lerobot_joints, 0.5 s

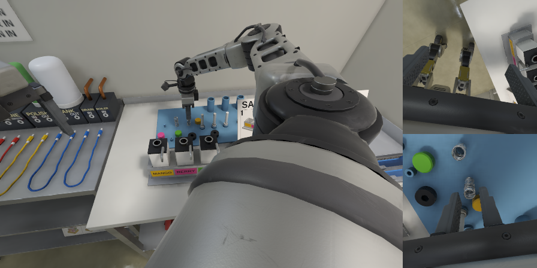R joints 85 72 -112 68 -81 64 -43, 415 -547 72, 0 0 -100, 60 -80 0, 27. L joints 117 -1 -99 80 -62 86 -102, 396 -78 335, 0 0 -100, 0 -100 0, 110. Torso joints 466. Base. Head -61 46. Camera 80 -70 540, 34 -61 -72, -87 -49 0
{"right_j1.pos": 85.0, "right_j2.pos": 72.3, "right_j3.pos": -112.3, "right_j4.pos": 68.0, "right_j5.pos": -80.7, "right_j6.pos": 64.2, "right_j7.pos": -43.1, "right_grip.pos": 24, "left_j1.pos": 117.0, "left_j2.pos": -0.5, "left_j3.pos": -98.9, "left_j4.pos": 80.0, "left_j5.pos": -61.9, "left_j6.pos": 86.5, "left_j7.pos": -102.4, "left_grip.pos": 100, "t1.pos": 465.7, "forward.pos": 0.0, "left.pos": 0.0, "turn_left.pos": 0.0, "pan.pos": -60.6, "tilt.pos": 45.7}

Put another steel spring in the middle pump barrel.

{"right_j1.pos": 82.9, "right_j2.pos": 71.2, "right_j3.pos": -112.5, "right_j4.pos": 66.8, "right_j5.pos": -79.9, "right_j6.pos": 62.1, "right_j7.pos": -43.5, "right_grip.pos": 24, "left_j1.pos": 116.9, "left_j2.pos": -0.5, "left_j3.pos": -98.9, "left_j4.pos": 80.0, "left_j5.pos": -61.9, "left_j6.pos": 86.5, "left_j7.pos": -102.4, "left_grip.pos": 100, "t1.pos": 465.7, "forward.pos": 0.0, "left.pos": 0.0, "turn_left.pos": 0.0, "pan.pos": -60.5, "tilt.pos": 45.7}
